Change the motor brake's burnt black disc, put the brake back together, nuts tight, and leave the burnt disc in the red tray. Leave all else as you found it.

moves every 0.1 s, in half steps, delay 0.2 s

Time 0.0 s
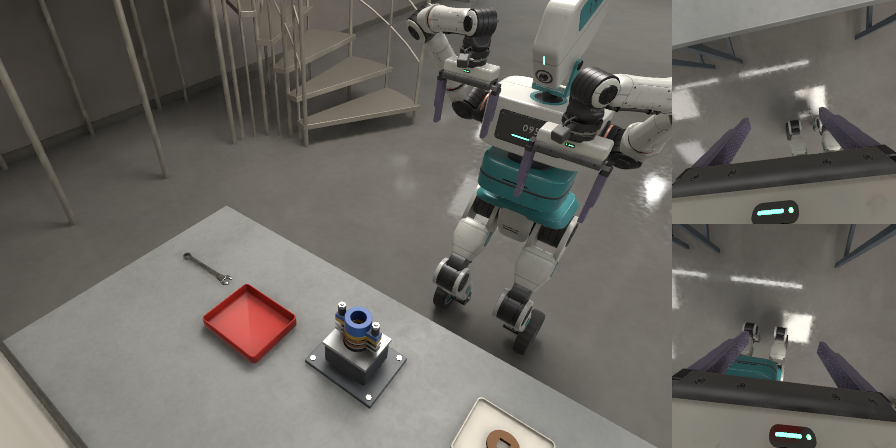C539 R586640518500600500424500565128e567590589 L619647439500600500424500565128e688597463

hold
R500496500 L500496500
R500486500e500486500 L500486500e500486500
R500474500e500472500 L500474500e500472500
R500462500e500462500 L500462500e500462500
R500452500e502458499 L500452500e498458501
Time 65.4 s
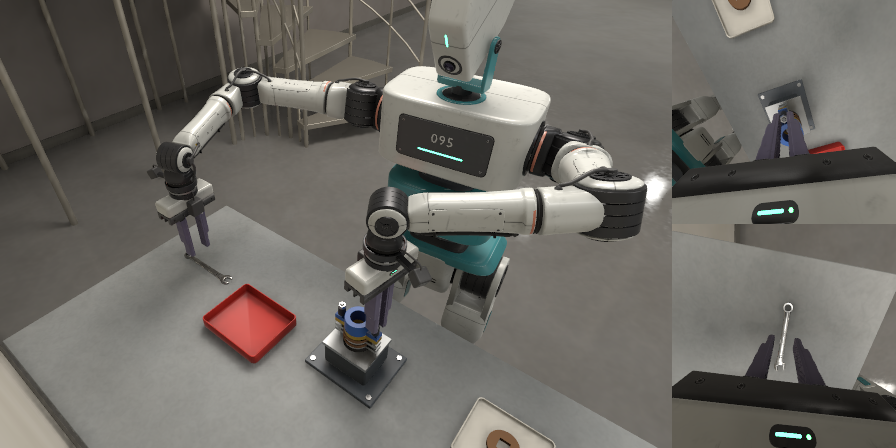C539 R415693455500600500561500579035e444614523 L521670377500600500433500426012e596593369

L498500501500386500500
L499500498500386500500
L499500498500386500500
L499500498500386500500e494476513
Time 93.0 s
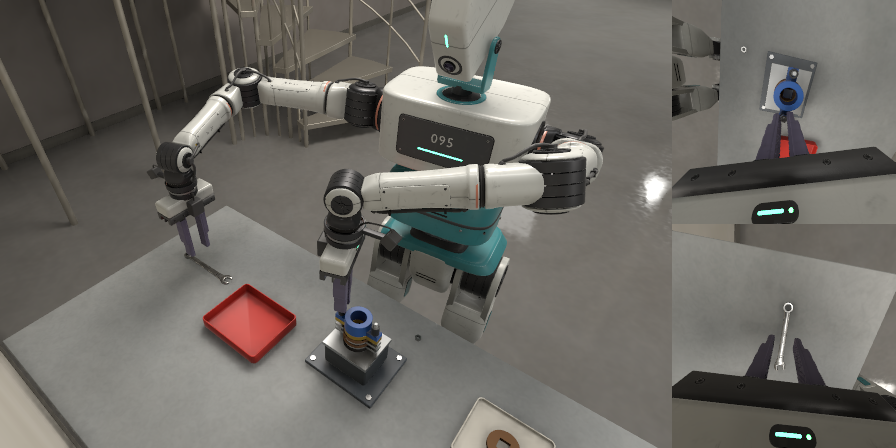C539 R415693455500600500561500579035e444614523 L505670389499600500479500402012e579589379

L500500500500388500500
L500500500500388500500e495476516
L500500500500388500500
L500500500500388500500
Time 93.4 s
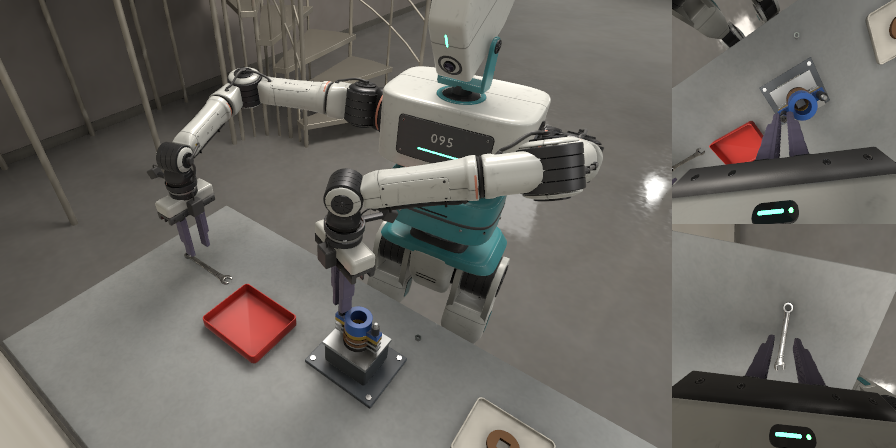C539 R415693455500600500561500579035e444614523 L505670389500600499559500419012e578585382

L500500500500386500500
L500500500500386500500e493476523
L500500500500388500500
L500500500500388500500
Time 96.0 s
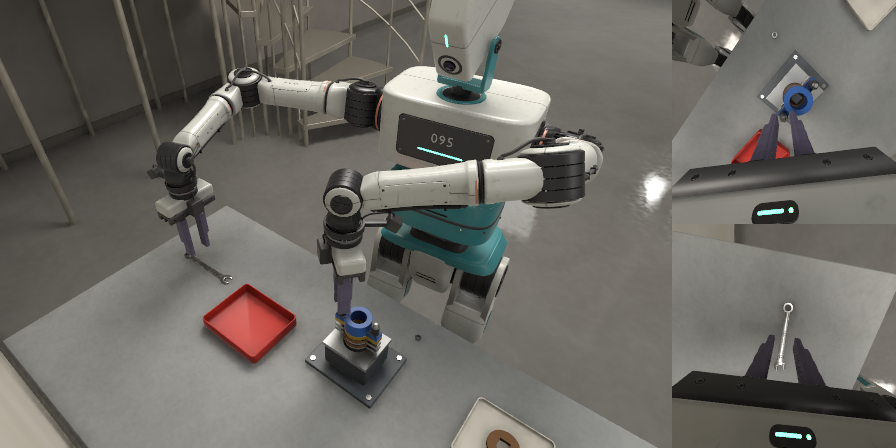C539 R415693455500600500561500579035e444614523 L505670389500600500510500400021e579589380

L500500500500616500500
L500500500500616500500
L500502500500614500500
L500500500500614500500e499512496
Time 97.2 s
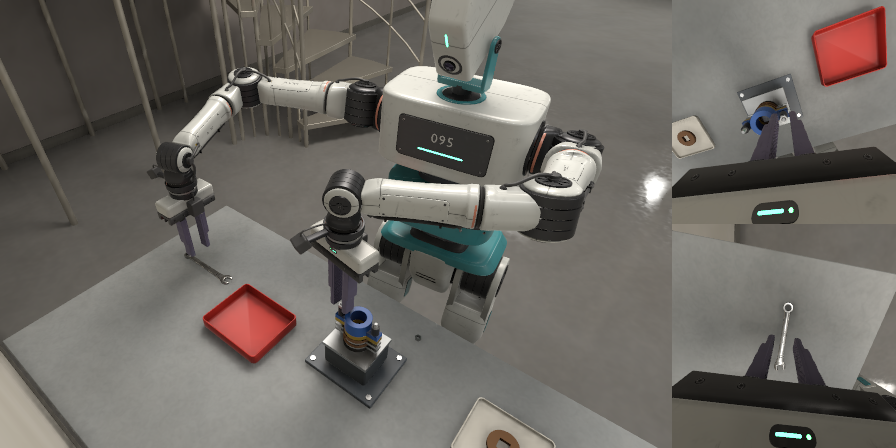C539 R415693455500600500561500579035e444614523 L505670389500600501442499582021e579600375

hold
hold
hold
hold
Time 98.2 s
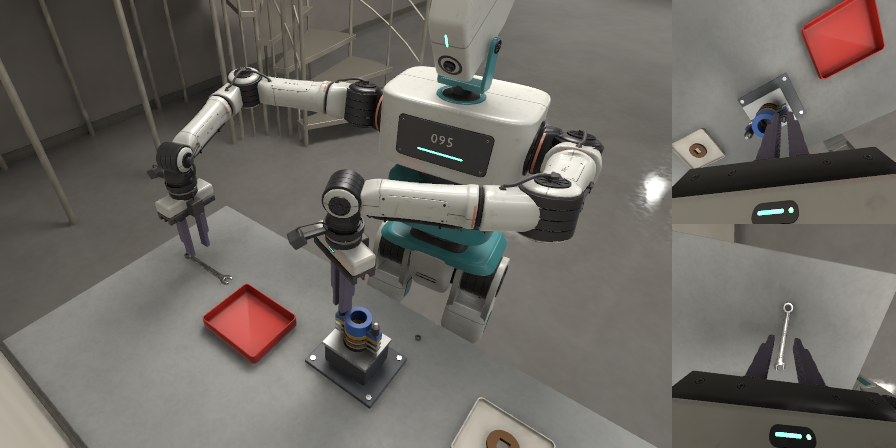C539 R415693455500600500561500579035e444614523 L505670389500600501438500578012e579600375

L500500500500384500500
L500500500500384500500
L500500500500384500500
L500500500500384500500e497478509
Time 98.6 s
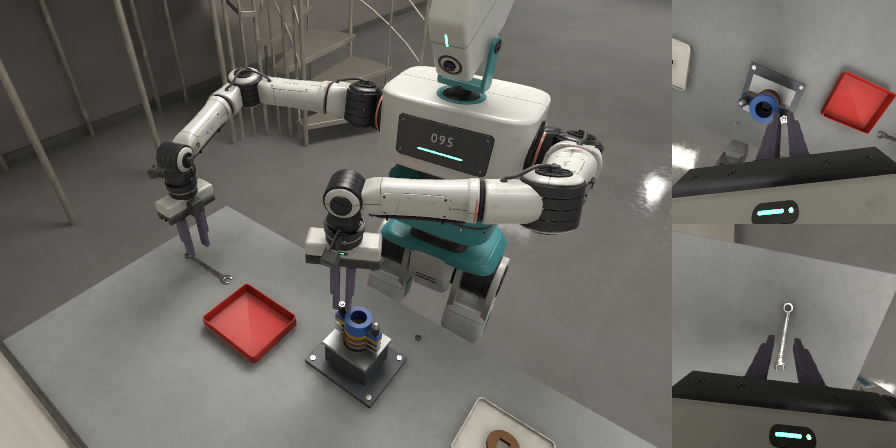C539 R415693455500600500561500579035e444614523 L505670389500600501400500502012e580596376

L500500500500386500500
L500500500500386500500
L500500500500384500500
L500500500500384500500
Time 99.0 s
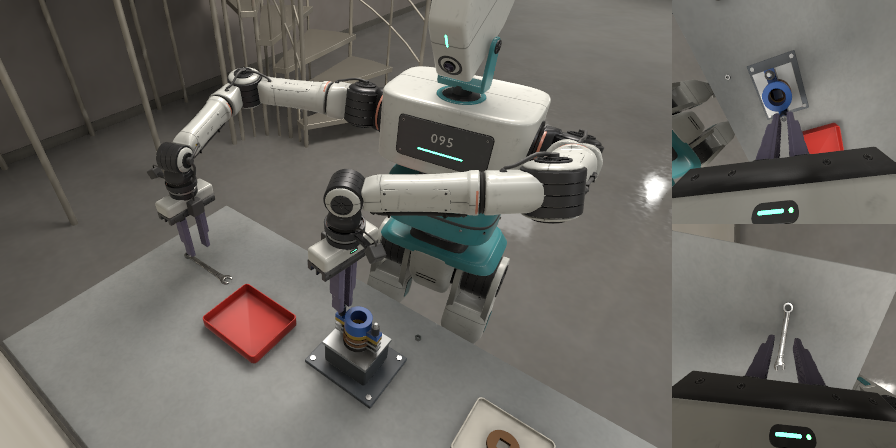C539 R415693455500600500561500579035e444614523 L505670389499600500434500425012e580592378

L500500500500384500500e496476514
L500500500500384500500
L500500500500384500500
L500500500500384500500
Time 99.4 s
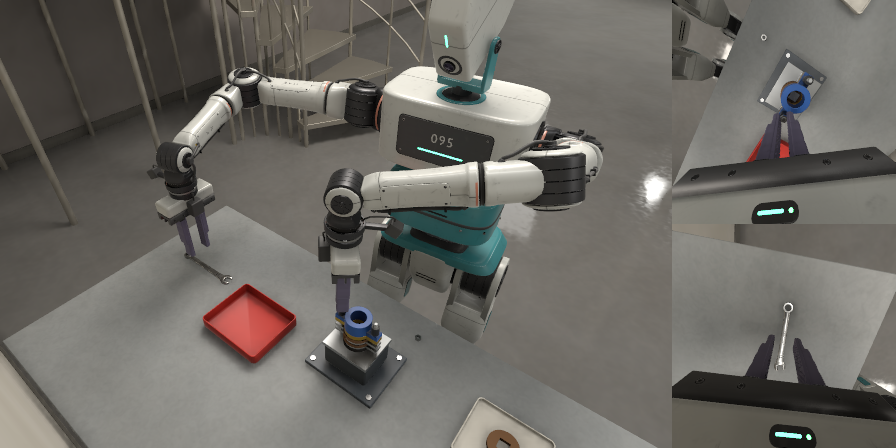C539 R415693455500600500561500579035e444614523 L505670389499600500515500401012e579588380

L500500500500384500500
L500500500500384500500
L500500500500386500500e492474522
L500498500500386500500
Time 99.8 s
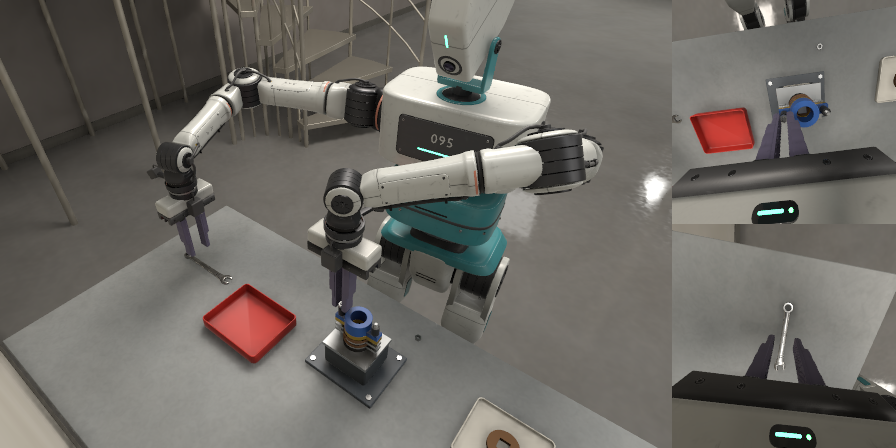C539 R415693455500600500561500579035e444614523 L505670389500600500585500448012e578584383

L500500500500384500500
L500500500500384500500
L500500500500392500510
L500500500500432500509
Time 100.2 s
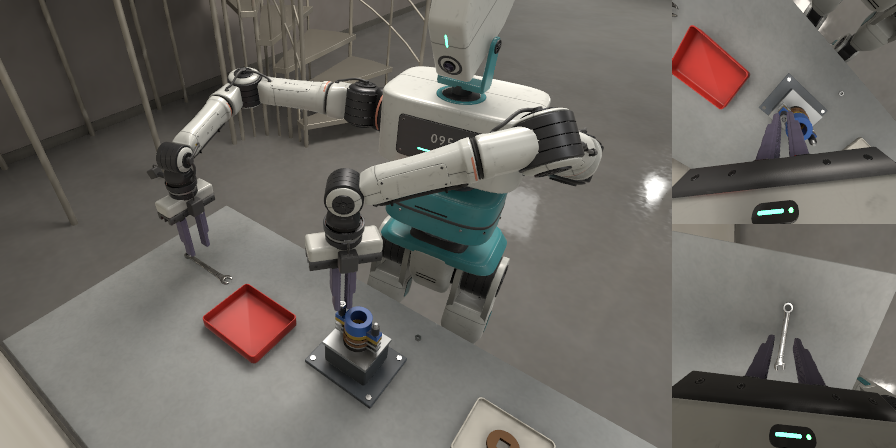C539 R415693455500600500561500579035e444614523 L505670389500600500595500532012e577578387

hold
hold
hold
hold
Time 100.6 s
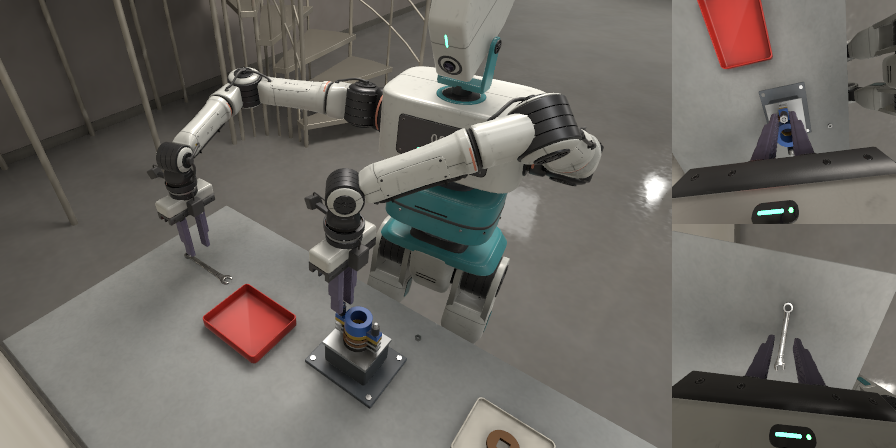C539 R415693455500600500561500579035e444614523 L505670389500600500566500575021e576576390

L500500500499548498500
L500500500500596500500
L499500498500614500500
L499500498500616500500e506518481
L498500501500616500500
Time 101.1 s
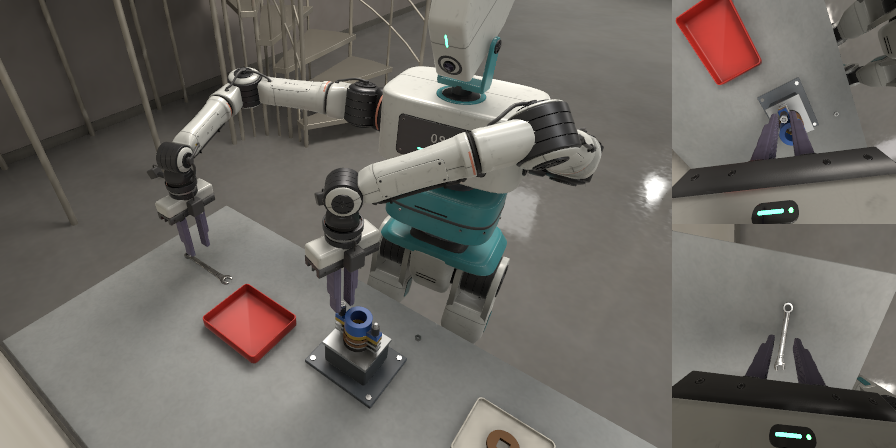C539 R415693455500600500561500579035e444614523 L505670389500600500588500547021e576578388

L500500500500616500500
L500500500500616500500
L500500500500616500500
L501500502500616500500
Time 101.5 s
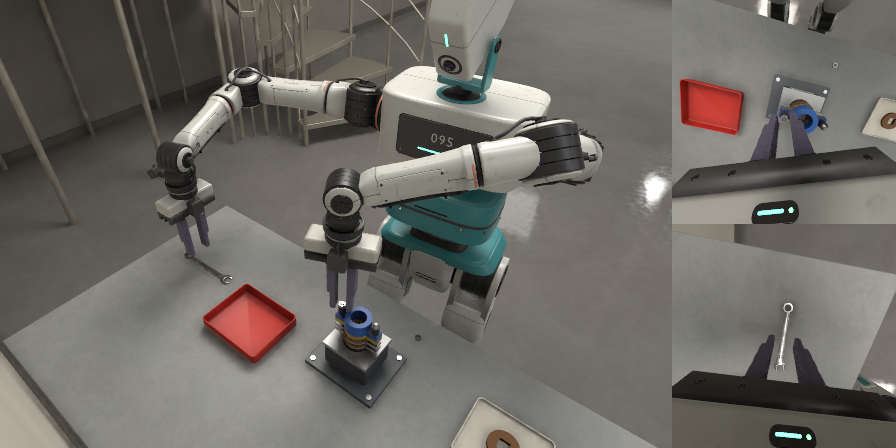C539 R415693455500600500561500579035e444614523 L505670389500600500593500462021e578582384

L500500500500616500500
L500500500500614500500
L500500500500614500500e503516491
L500502500500616500500
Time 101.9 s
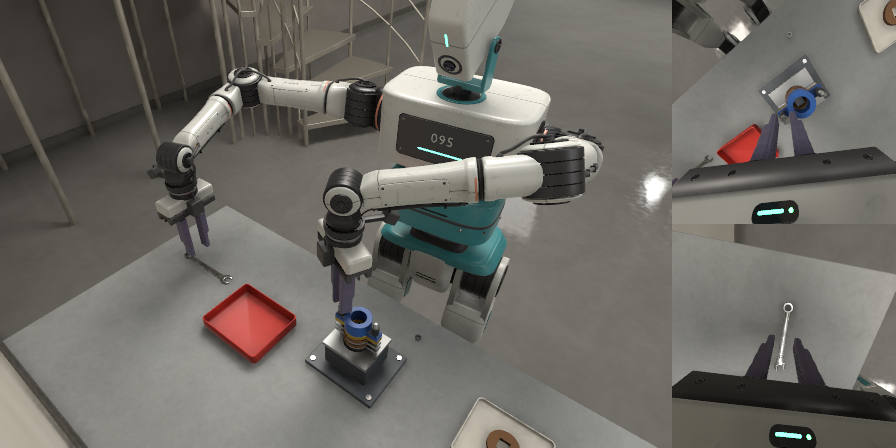C539 R415693455500600500561500579035e444614523 L505670389500600500530500405021e579588380

L500500500500616500500
L500500500502616499500
L500500500500616500500
L500502500500616500500
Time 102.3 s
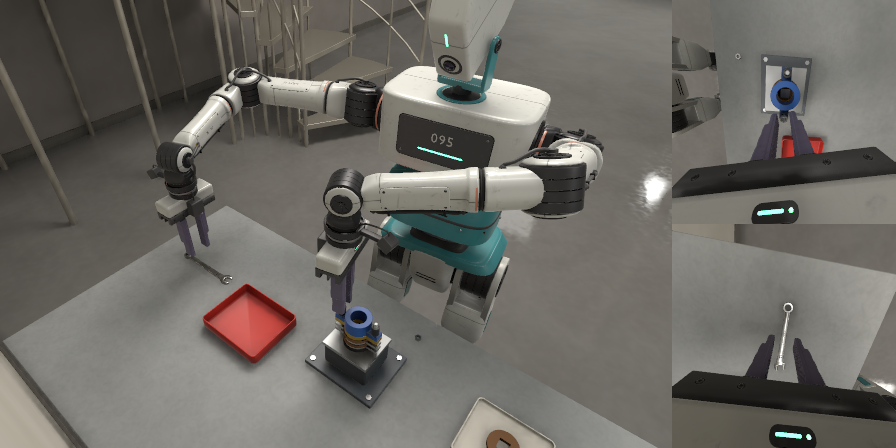C539 R415693455500600500561500579035e444614523 L505670389499600500447500415021e579592378

L501500502500616500500e499508498
L500500500500614500500
L500500500500614500500
L500500500500616500500
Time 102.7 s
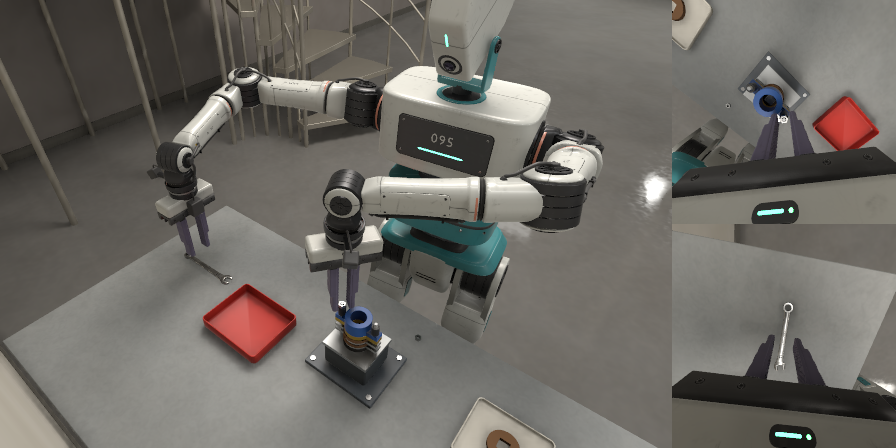C539 R415693455500600500561500579035e444614523 L505670389500600501401500486021e580596376

L500500500500616500500
L500500500500616500500
L500500500497608499479
L500500500498568501500
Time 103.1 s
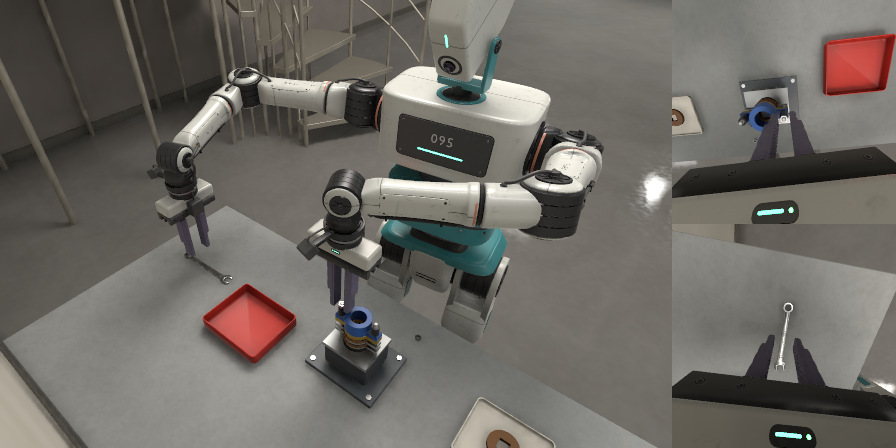C539 R415693455500600500561500579035e444614523 L505670389500600501426499567021e579599376

L500500500500524500500
hold
hold
hold
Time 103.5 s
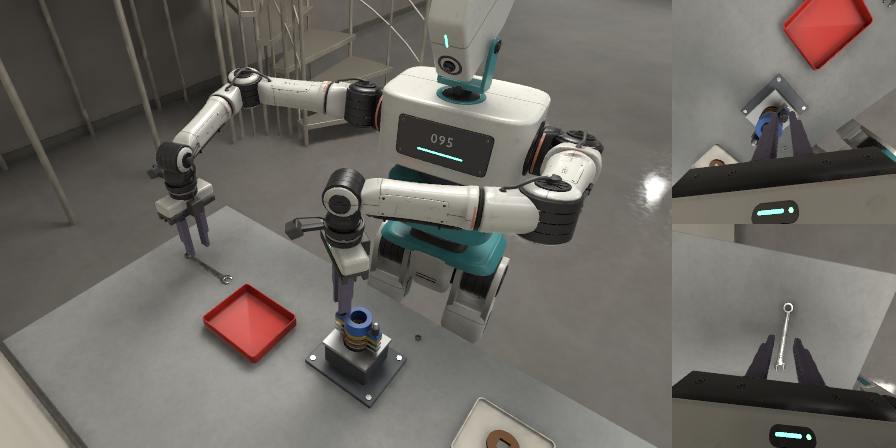C539 R415693455500600500561500579035e444614523 L505670389500600500469500595012e579601375

hold
hold
L500500500500452500500
L500500500500404500500e501484504
L500500500500386500500
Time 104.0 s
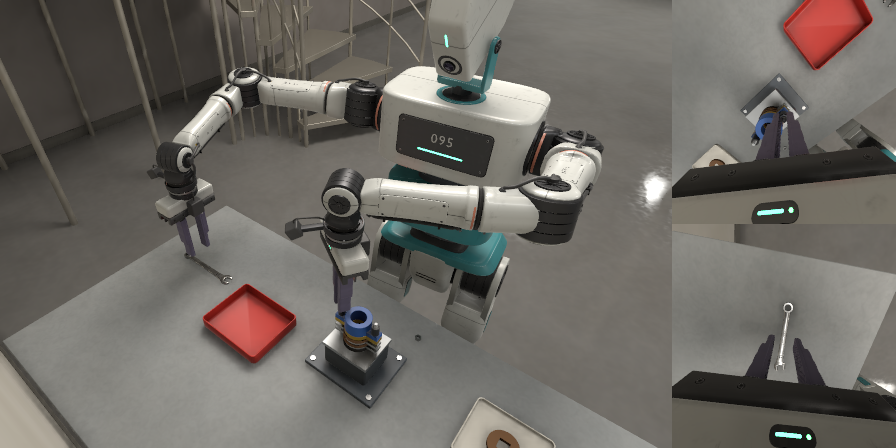C539 R415693455500600500561500579035e444614523 L505670389500600500465500594012e579601375

L500500500500384500500
L500500500500384500500
L500500500500384500500
L500500500500384500500
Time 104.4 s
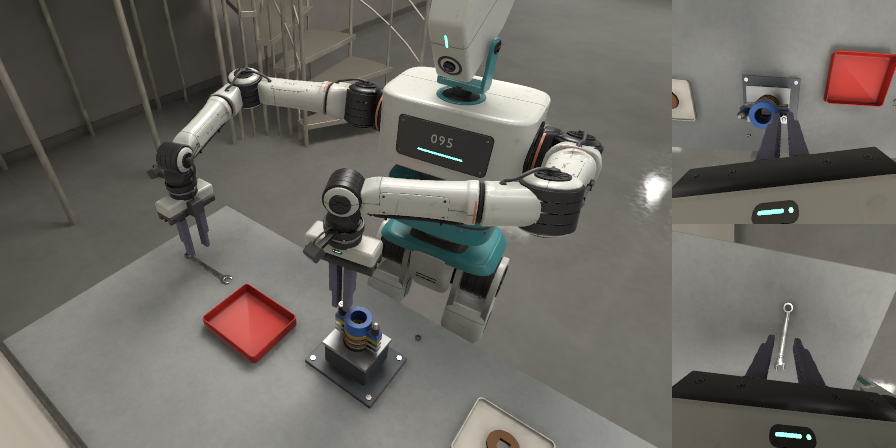C539 R415693455500600500561500579035e444614523 L505670389500600500406500535012e579598376

L500500500500386500500e500480506
L500500500500386500500
L500500500500384500500
L500500500500384500500
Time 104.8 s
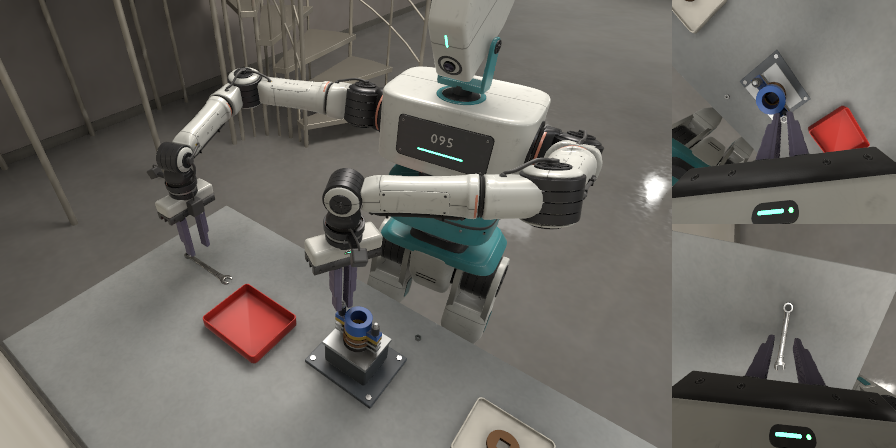C539 R415693455500600500561500579035e444614523 L505670389500600500413500451012e579595377

L500500500500384500500
L500500500500384500500e499476511
L500500500500384500500
L500500500500384500500
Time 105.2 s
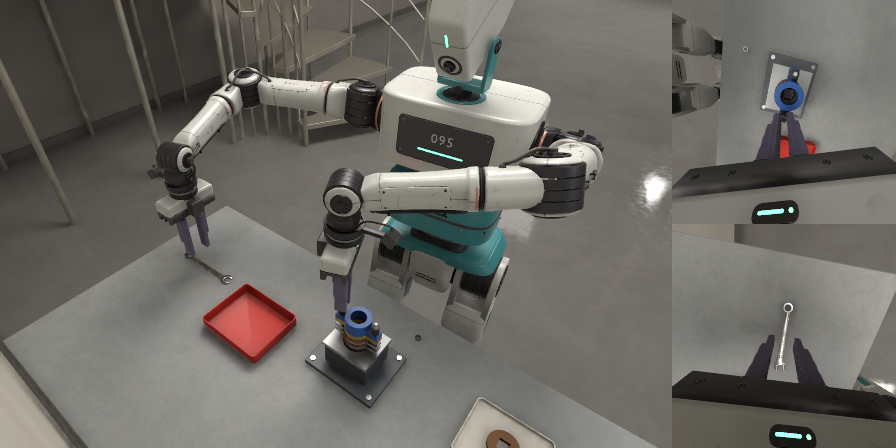C539 R415693455500600500561500579035e444614523 L506670389500600500482500402012e579591378

L500500500500384500500
L500500500500386500500
L499500498500386500500e494474519
L499500498500384500500
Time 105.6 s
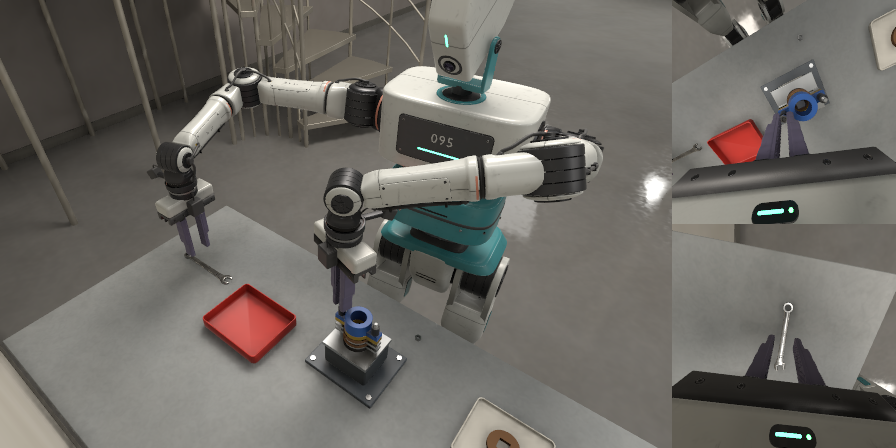C539 R415693455500600500561500579035e444614523 L506669389500600500564500423012e579586381

L499500498500384500500
L500500500499384498500
L500500500499384498500
L500500500499384498500
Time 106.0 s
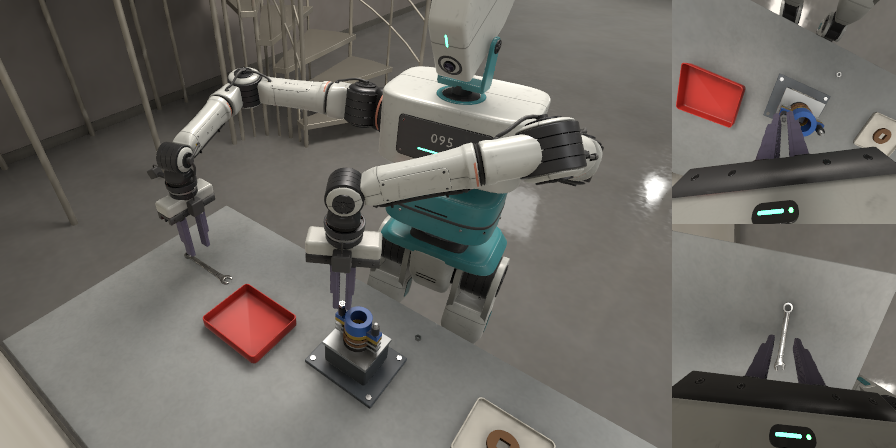C539 R415693455500600500561500579035e444614523 L505669389500600500600500499012e578581385

L500500500500394500510
L500500500498434501509
L500500500499476498500
hold
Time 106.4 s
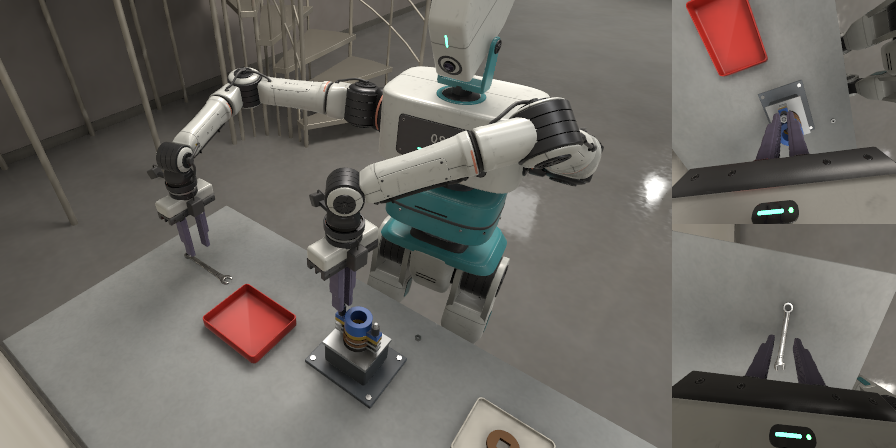C539 R415693455500600500561500579035e444614523 L505669389500600500570500571012e576576389

hold
L500500500
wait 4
L500500500500548500500
L500500500500596500500
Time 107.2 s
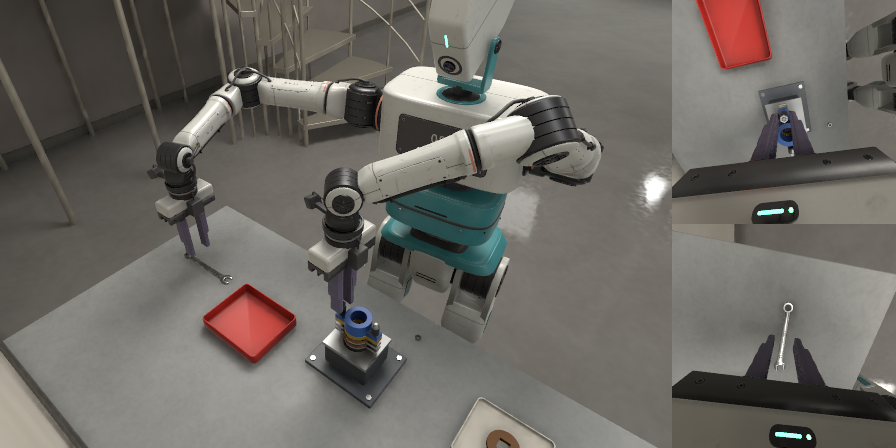C539 R415693455500600500561500579035e444614523 L505669389501600500567500574021e576576390

L501502497500614500500
L500500500500616500500e508518480
L500500500500616500500
L500500500500616500500
